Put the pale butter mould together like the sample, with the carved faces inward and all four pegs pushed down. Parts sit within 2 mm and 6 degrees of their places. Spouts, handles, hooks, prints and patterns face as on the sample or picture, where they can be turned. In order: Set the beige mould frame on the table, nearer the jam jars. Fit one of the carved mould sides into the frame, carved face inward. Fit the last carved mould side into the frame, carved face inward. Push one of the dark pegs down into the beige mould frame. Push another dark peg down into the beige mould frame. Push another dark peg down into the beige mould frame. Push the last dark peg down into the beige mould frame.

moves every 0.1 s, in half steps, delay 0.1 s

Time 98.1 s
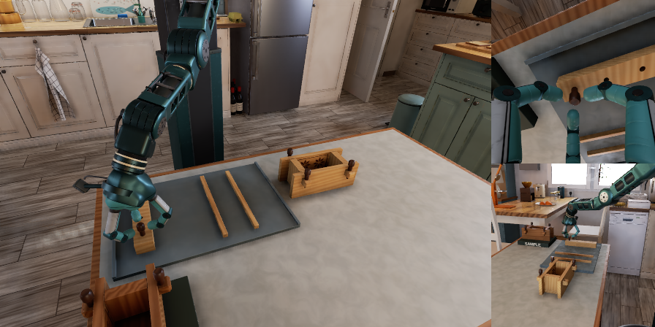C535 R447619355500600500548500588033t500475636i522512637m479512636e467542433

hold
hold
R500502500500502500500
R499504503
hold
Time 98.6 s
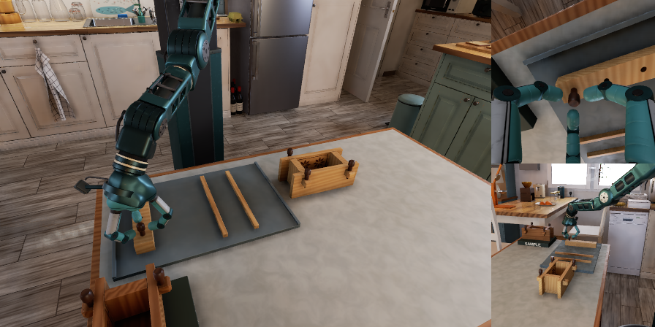C535 R447619355500600500548500588033t500475636i522512637m479512636e467543433

hold
hold
Rt500506500i495497500m504498500
hold
Rt500506500m504498500
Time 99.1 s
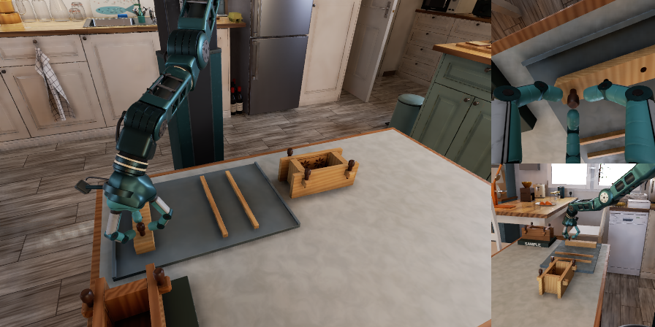C535 R447620356500600500548500588032t500476636i521512637m479512636e467543433

Rt500504500i495497500m504498500
Rt500503500i495497500m504498500
Rt500503500m504498500
Rt500504500i495497500m504498500
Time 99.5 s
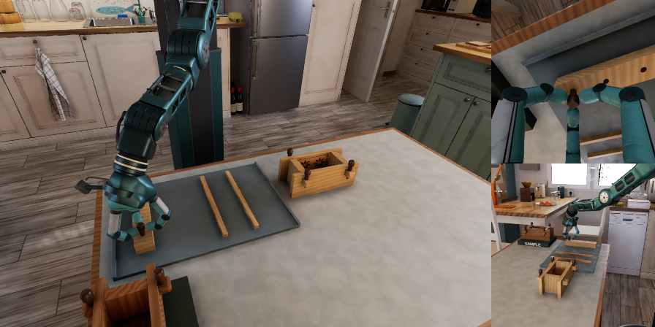C535 R447620356500600500548500588019t500483637i515509637m484509636e467543433

Rt500504500i495497500m504498500
Rt500502498i495497497m504498498
Rt500508492i487492488m513493489
R500502500t500515487i479488479m520488481
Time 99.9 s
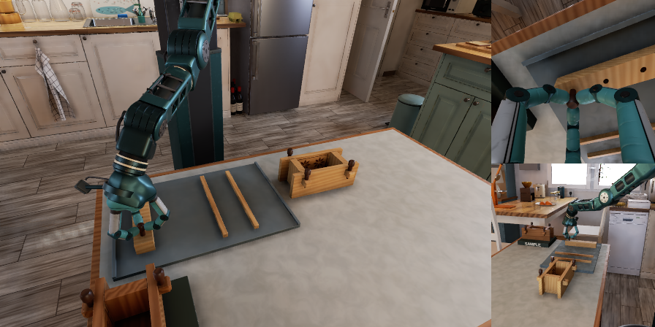C535 R447620356500600500548500588013t500485637i512507638m486508637e467543433

Rt500516487i478487477m522487479
R500496500i478487478
R500488500
R500472500
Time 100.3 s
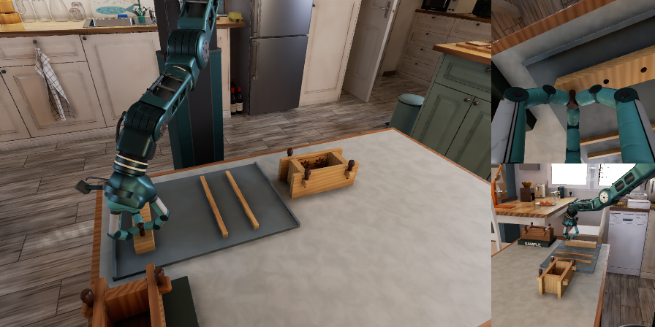C535 R447620356500600500548500588012t500486635i511506636m487508635e467543433

R500456500
R513446504495498503500
R540448513487494505500
R567458526480488506500
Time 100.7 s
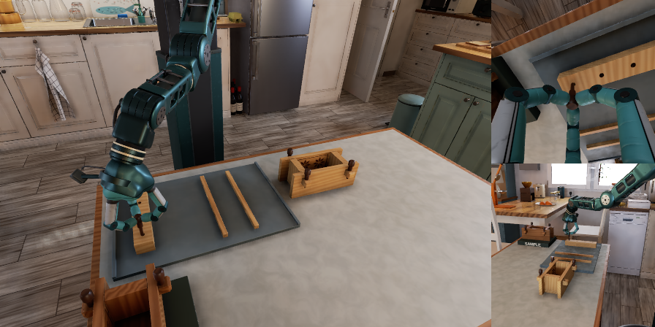C535 R447612356499600498548502588012t500486635i511506636m487508635e468547437

R588470540475482504500
R599480553472480503500
R602484558472478503500
R600486559472478503500
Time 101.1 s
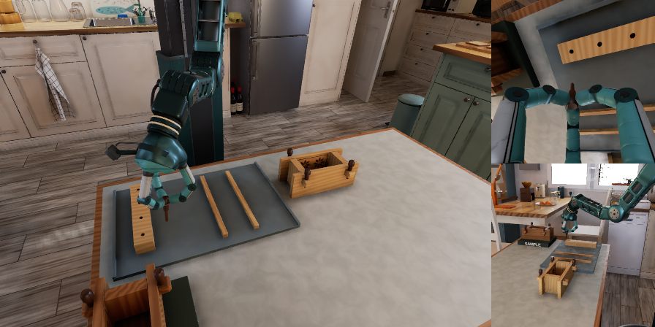C535 R464605362497598481538518591012t500486635i511506636m487508635e476562454

R597488558474476502500
R597488558479474499500
R598488560483474497500
R596488561486474498500
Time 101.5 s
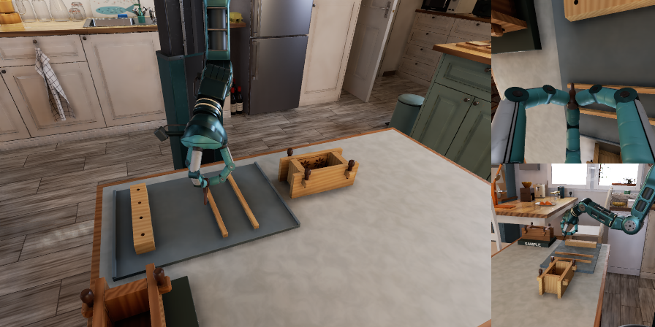C535 R484602374500593464522535591012t500486635i511506636m487508635e482571474

R593490563490474498500
R592490561495474498500
R594490560498472501500
R594490560501472502500
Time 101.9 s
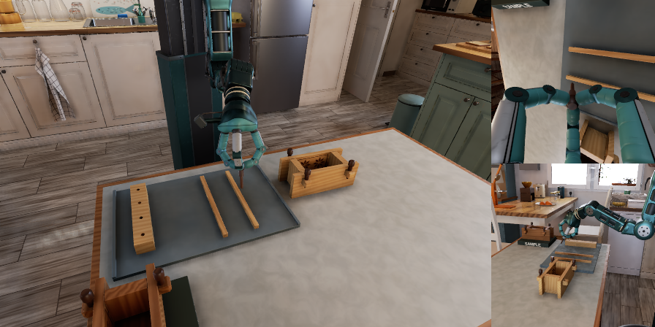C535 R503599387508590457506543590012t500486635i511506636m487508635e483574488

R593490563503472501500
R593492563507472501500
R593492563511472503500
R593492563512472505500
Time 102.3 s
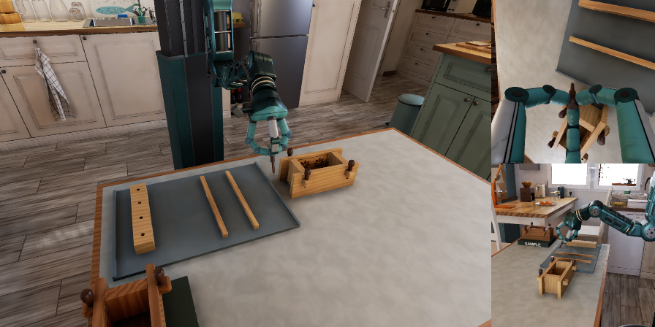C535 R523597400515591461487541590012t500486635i511506636m487508635e483574493

R591492563513470507500
R590494566515470508500
R590496566519472511500
R590498566520472512500
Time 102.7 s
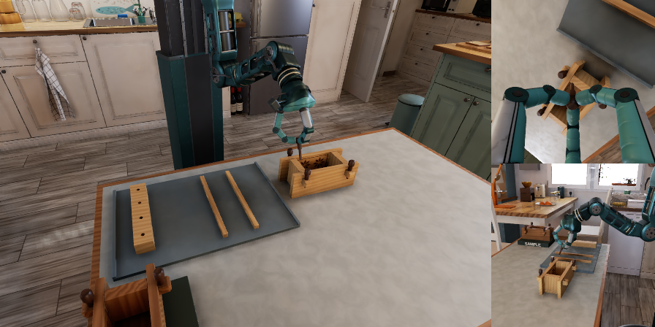C535 R542596413517595472467532589012t500486635i511506636m487508635e487574490

R590498566522472516500
R586500566523474518500
R581504562521476519500
R568512553518480518500
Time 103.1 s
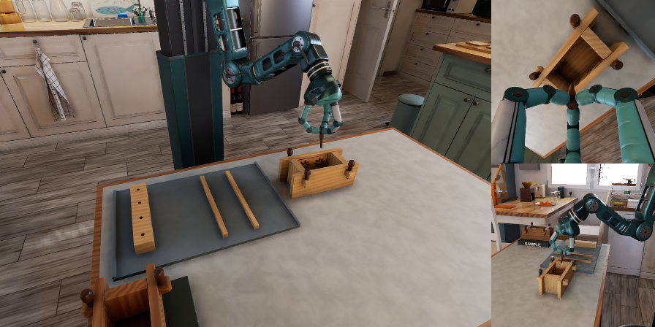C535 R560596427509599488447515584012t500486635i511506636m487508635e498571484

R550520540514486513500
R529526526509490509500
R513524511
R501518502t500515489
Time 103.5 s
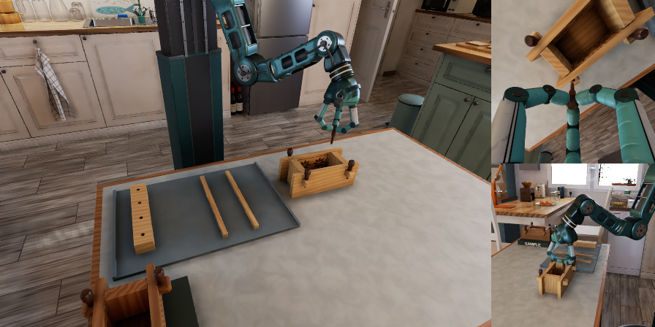C535 R570599437499600499437501578012t500486635i511506636m487508635e507568482

hold
hold
R502500499
hold
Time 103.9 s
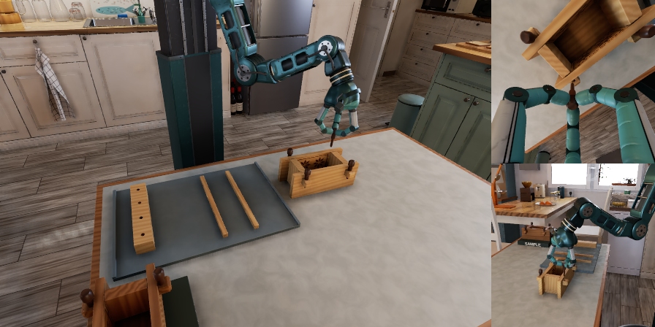C535 R570602437499600499437500578012t500486635i511506636m487508635e507568482

R500500500
R498502501502500499500
R496508500506500499500
R496514500508500498500
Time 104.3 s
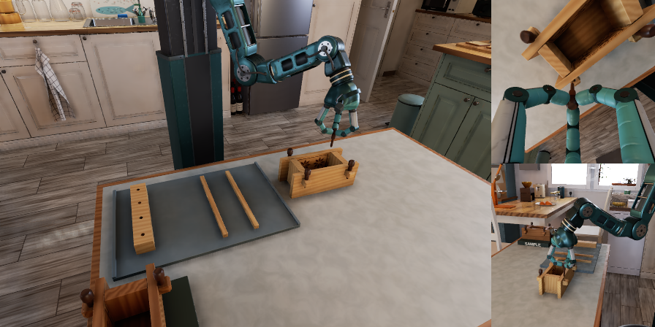C535 R570602437500600500437500578012t500486635i511506636m487508635e507568482

R497518499
R499520498
R500520500
R501518502497500499500
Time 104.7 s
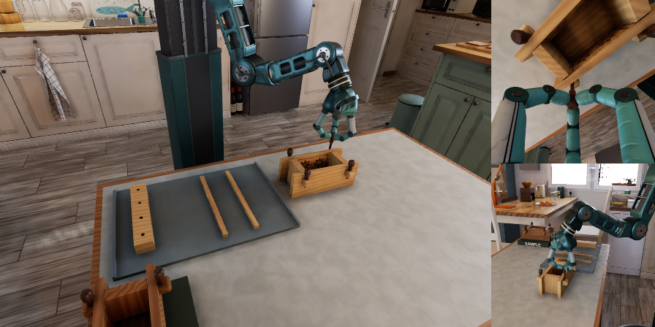C535 R570606437500600503437498578012t500486635i511506636m487508635e506569482

R498520505495500498500
R496524506492500497500
R498528505
R499532503496500500500
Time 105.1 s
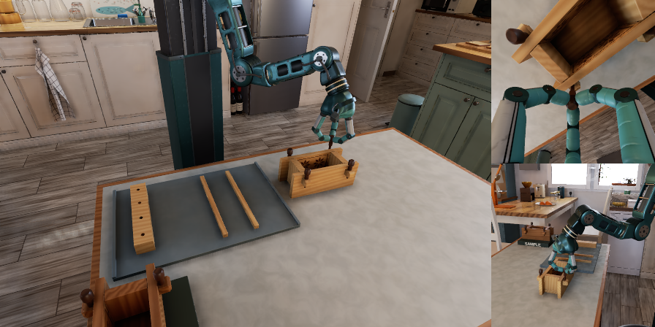C535 R570609438502600499437502578012t500486635i511506636m487508635e504570484

R498536501
R498538501501500502500
R498536501505500502500
R497532499506500504500
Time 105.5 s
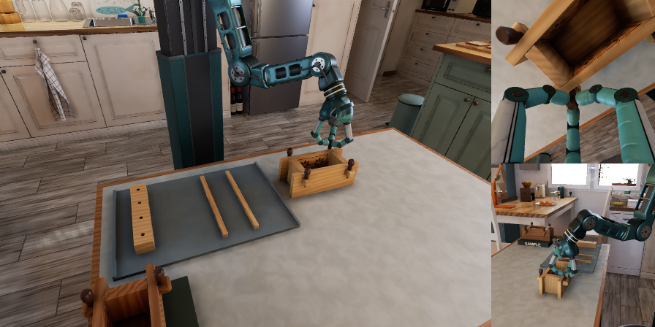C535 R570613438502600498437503578012t500486635i511507636m487508635e502570485

R497528499
R497526499504500503500t500516488
R497526499
R498518496505500504500
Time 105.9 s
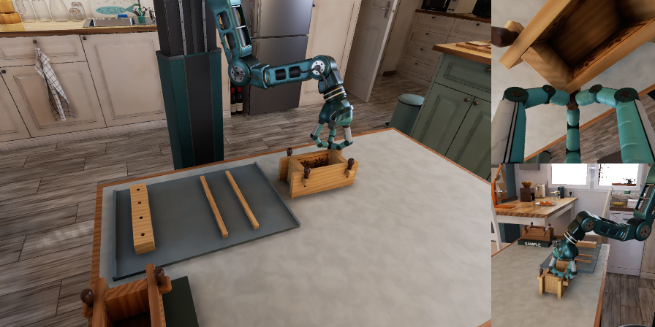C535 R570614438502600500437501578012t500486635i511507635m487508635e503570485

R500508496
R502500495505500504500
R501496497
R501496497503500501500
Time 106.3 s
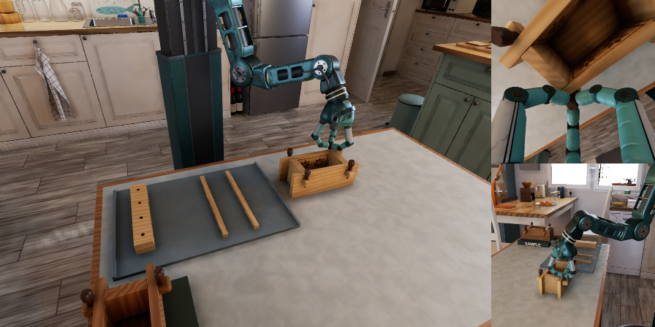C535 R570614437500600503437498578012t500486635i511506636m487508635e504570484

R500500500
R500504500
hold
hold
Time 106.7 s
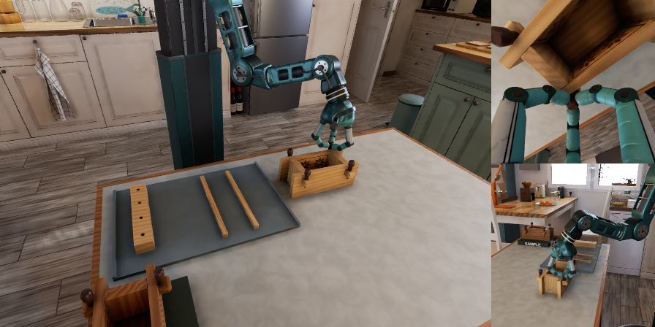C535 R570614437500600503437498578012t500486635i511506636m487508635e504570483

R500500500t500509494i487492489m513492490
R500496500t500501499i498499499m502499499
R500488500t500499500i501500500m499500500
R500478500t500498500i501501500m499501500
R495462498499504498500t500498500i502501500m498501500
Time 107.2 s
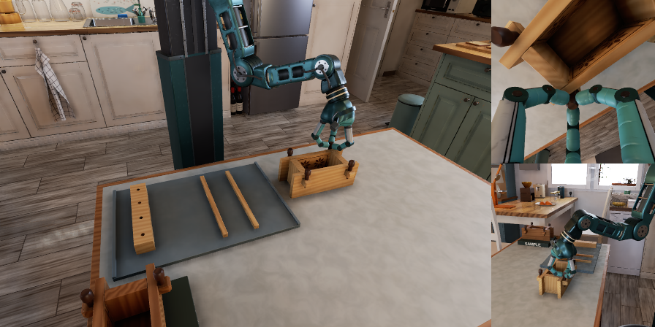C535 R570613437500600504437497578013t500485636i512507637m486508636e504570483

R483452493497508495500t500497500i503502500m498501500
R455452483492520488500t500491500i509505500m493504500
R429460471486532482500t500487501i513508500m488507500
R408470462485542479500t500484505i516509505m484509507
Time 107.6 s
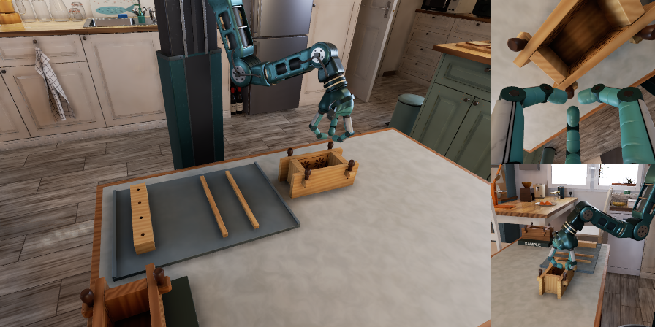C535 R566604435505600501442502582020t500481635i515509636m484509636e502570484

R398480455483546480500t500484512i517510513m484509514
R394488451483546480500t500482515i517510515m484510515
R395492448483546484500t500482511i517510511m484509510
R397496447485546488500t500482506i515509505m484509505
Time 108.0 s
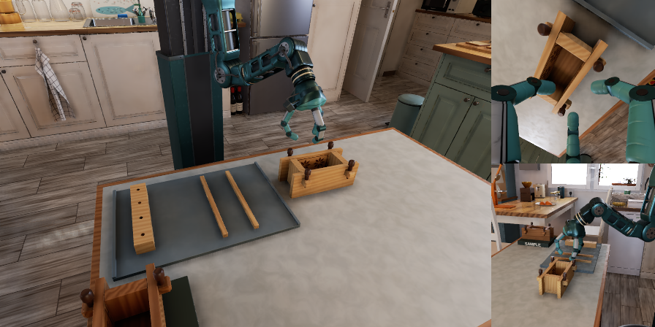C535 R547599426518597486472519594064t500460647i535520648m465520648e487574492

R398498447488546490500t500489502
R395500448492546493500t500494500
R394502451495546494500t500497500m498501500
R393504454495546496500t500498500
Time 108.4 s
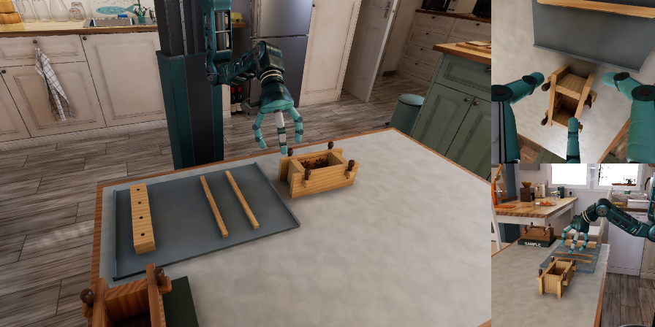C535 R525598415519594472505528596098t500444653i549528653m450529653e480575498

R394506456497546495500
R391508459497546495500
R390510462497544495500
R389510467500542496500
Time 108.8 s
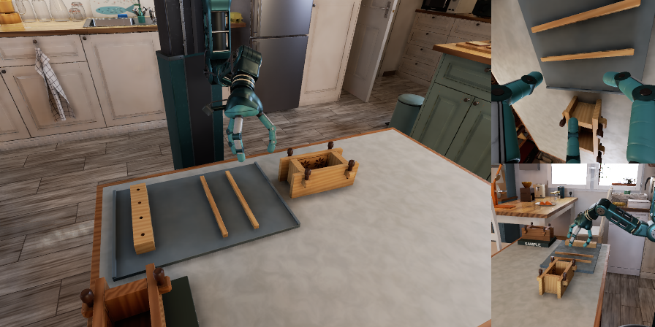C535 R503600406513593464537529588100t500442653i550529653m450529653e479575499

R390510469502542495500
R388514470504542494500
R386516471505542493500
R387516473510540493500
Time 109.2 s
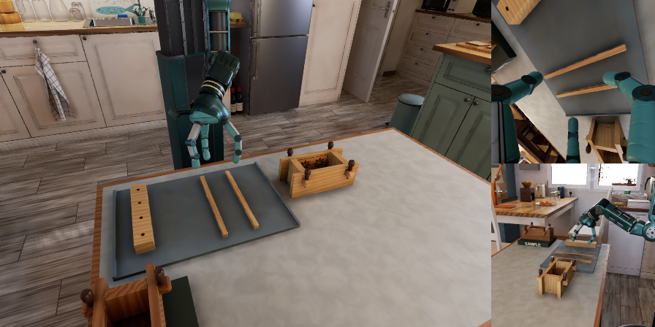C535 R480602399507592462563526574100t500442653i550529653m450529653e480575496

R387516473513540491500
R388518474515538490500
R388520474516538487500
R394522478518534486500
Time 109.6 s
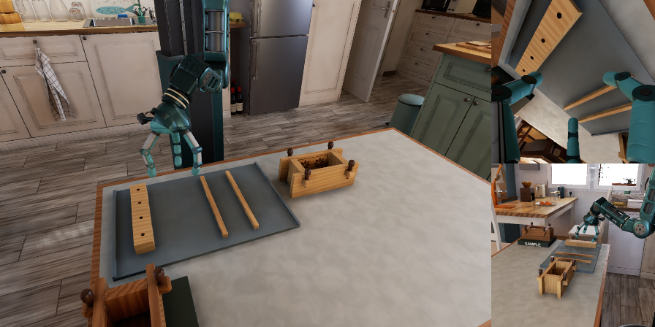C535 R456606393504595469582515555100t500442653i550529653m450529653e477573483

R407528480517530485500
R438540489512520489500
R468548494506510495500
R489542501
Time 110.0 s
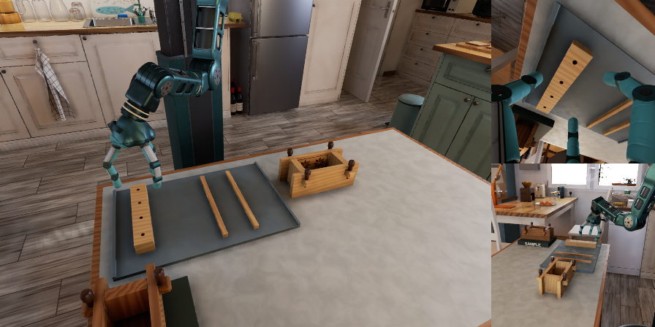C535 R438612390509597479593500537100t500442653i550529653m450529653e470569470

R498526501
R503512501
R502504499
R500502500
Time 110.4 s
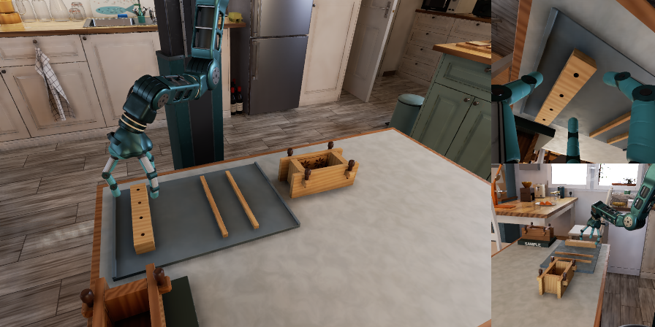C535 R436618390509597479593499536100t500442653i550529653m450529653e469569470

hold
R500502500t500503500i498499500m502499500
R501512497t500508500i493496500m506496500
R502524495t500512500i490494500m510495500
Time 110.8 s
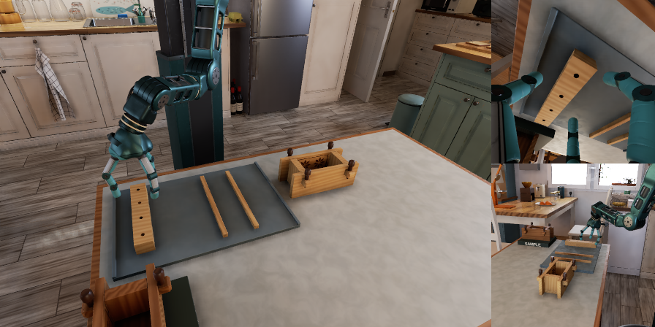C535 R436618390509597479593500536099t500442653i550529653m450529653e470569470

R501534497499500503500i490494499m510494499
R500536500t500511495i490494494m510494496
R500532500t500512489i490494489m510494490
R500522500t500511487i489494485m511494486
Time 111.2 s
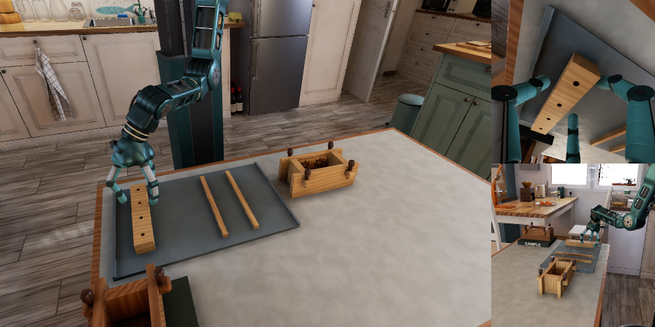C535 R436625389507598479593501536074t500455652i539522651m461523652e470569470

R500512500t500511488i490494489m510494487
R500506500t500508495i490494494m509495493
R500502500t500505502i496498499m503498500
R498502501t500511501i486492494m513493496
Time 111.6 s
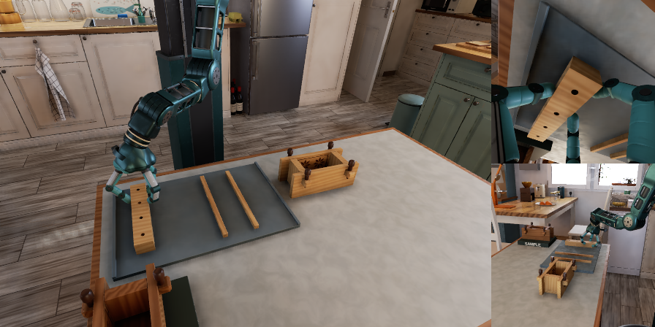C535 R436628389508597479593501536051t500464640i529517638m471517638e470569470

Rt500522494i477487486m522487488
R498504501t500525490i474485483m526485484
R496506506t500528487i474485479m525485479
R493506517501496497500t500529481m523487479
